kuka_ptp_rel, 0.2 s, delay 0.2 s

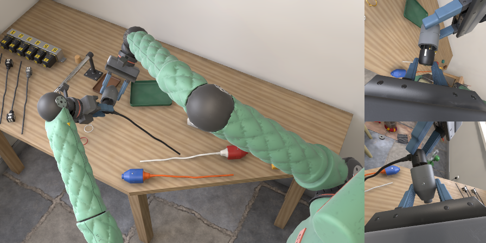R joints 133 -15 136 88 -95 -93 17, 888 -306 280, 24 70 -67, 87 15 47, 49. L joints 85 -1 -50 56 -74 101 3, 866 -223 292, -41 -60 -68, -70 -26 66, 34. Torso joints 477. Camera 354 462 1382, 19 -54 -82, -94 -33 0

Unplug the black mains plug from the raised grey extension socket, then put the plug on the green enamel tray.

R: PTP_REL {A1 -0.19, A2 0.31, A3 -0.17, A4 -0.30, A5 -0.07, A6 -0.14, A7 -0.06}
R: GRIP(29.8)
L: PTP_REL {A1 -0.33, A2 1.07, A3 0.21, A4 1.41, A5 0.38, A6 0.28, A7 0.49}
L: GRIP(16.2)
